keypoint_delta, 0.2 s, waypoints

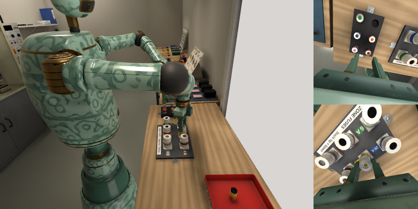R 98 491 698, 0 100 0, 48 0 88, 34. L 18 457 941, 0 100 0, -3 0 -100, 38. Base. Camera 563, -3 46 89, 100 6 0

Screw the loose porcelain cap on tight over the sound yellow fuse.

R500499500517501530485501470 L500500500500499500500500500 B500500500
